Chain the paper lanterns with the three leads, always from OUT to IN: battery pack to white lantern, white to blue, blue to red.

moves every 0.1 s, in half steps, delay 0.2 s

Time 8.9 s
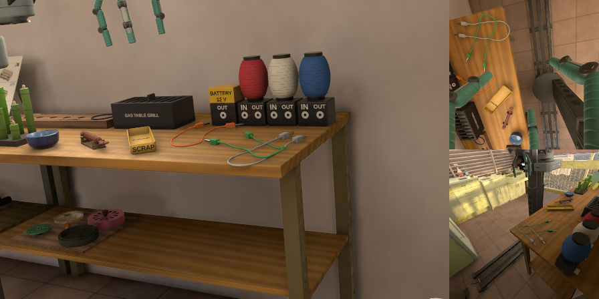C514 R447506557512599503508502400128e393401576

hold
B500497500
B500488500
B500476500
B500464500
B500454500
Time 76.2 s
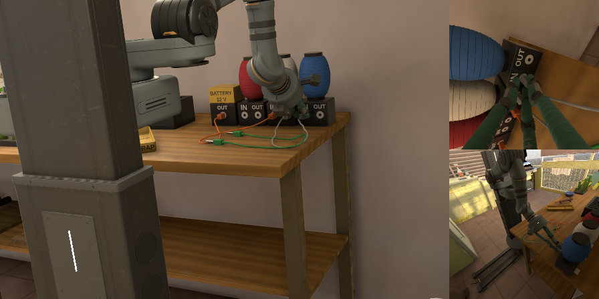C514 R550570635538554575565542437019e516473571

hold
hold
R509498520
R505500509
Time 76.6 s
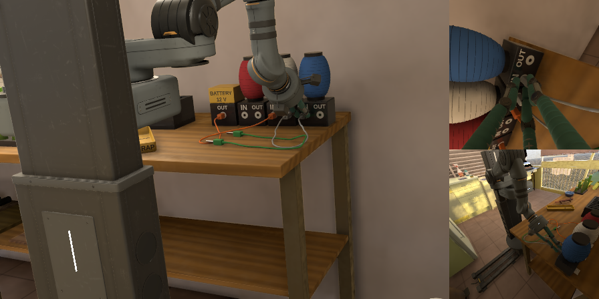C514 R550570635538554575564542436019e516473572

R501500504
R499500498
hold
hold
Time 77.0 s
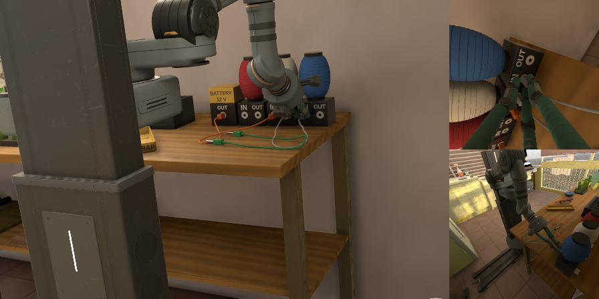C514 R550570635539553576565543437019e516474572

R499500498502498499514
hold
hold
R499500498500500500500
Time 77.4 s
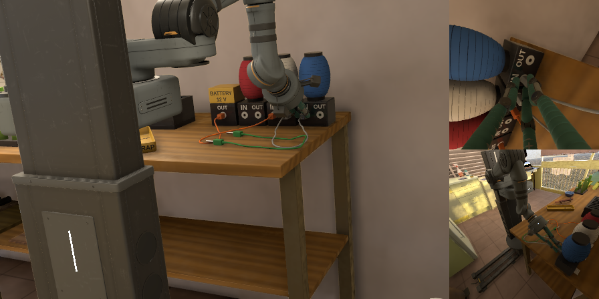C514 R550570635538552576566543438022e516474571

hold
hold
hold
hold
R491484488
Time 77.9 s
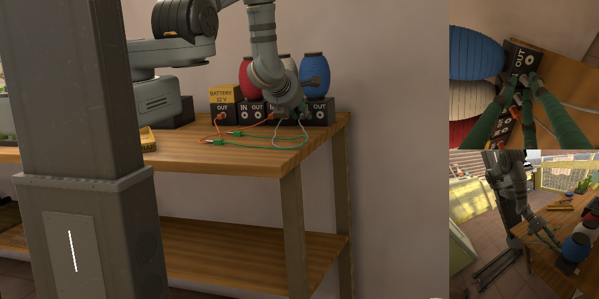C514 R550571635538552576565543438033e516474571

R481470477500498500500
R470470470498486501500
R465478474497474499500
R463488481497468499500
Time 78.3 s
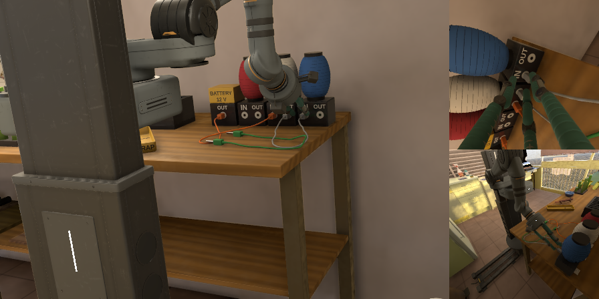C514 R547566632537552577567543439033e514471569

R463496486498464501500
R464500488496462501500
R467502491496464501500
R468502493498464501500
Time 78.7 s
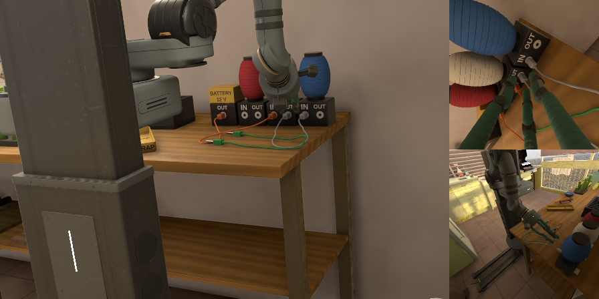C514 R539564627518554582580541456033e519466562

R468502493497464499500
R469502492496464499500
R469500492496464501500
R469502492498464501500
